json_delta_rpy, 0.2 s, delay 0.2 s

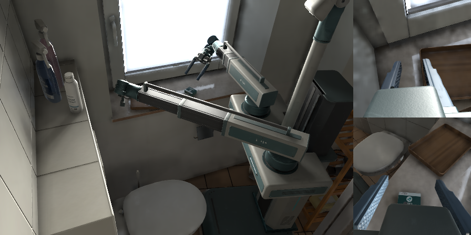R 318 -539 131, 59 53 -61, 67 -74 0, 80. L 711 -427 134, 0 -80 -59, -100 0 0, 36. Camera 614 931 1126, -11 -74 -67, -99 11 4

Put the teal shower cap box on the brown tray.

{"right": {"position": {"x": 0.9, "y": 0.5, "z": -20.3}}, "left": {"position": {"x": -0.4, "y": 0.3, "z": -19.5}}}
